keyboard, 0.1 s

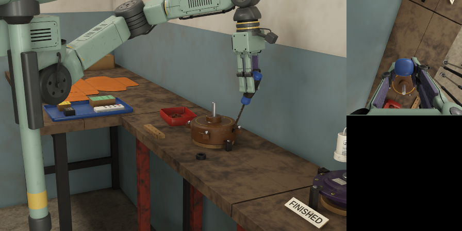R 218 284 1261, 9 99 -9, -68 0 -73, 32. Base. Camera 1282, 0 28 96, 100 0 0

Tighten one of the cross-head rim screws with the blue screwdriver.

> a11 r3 w10 i1 j1 x2
